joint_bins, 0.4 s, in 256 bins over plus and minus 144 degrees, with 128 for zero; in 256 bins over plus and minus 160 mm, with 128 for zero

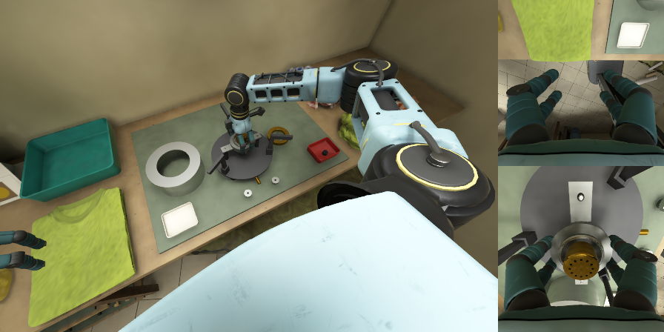R joints 76 53 -93 94 80 -76 -131, 491 -259 119, 0 0 -100, -99 12 0, 72, tips 19 -44 131, 19 44 131, -19 44 132, -19 -44 132. L joints 98 84 -84 132 -79 99 -47, 347 294 313, 0 -3 -100, -11 -99 2, 62, tips 19 39 131, 19 -39 131, -19 -39 131, -19 39 131. Torso joints 780. Base. Head -34 59. Camera 110 -38 664, 43 -29 -86, -56 -83 0

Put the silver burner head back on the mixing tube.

127 128 128 127 128 129 128 129 128 129 127 128 128 128 128 128 128 128 128 128 128 128 128 128 128 128 128 142 128 128 128 128 128 128 128 128 128 128 128 128 128 128 128 128 128 128
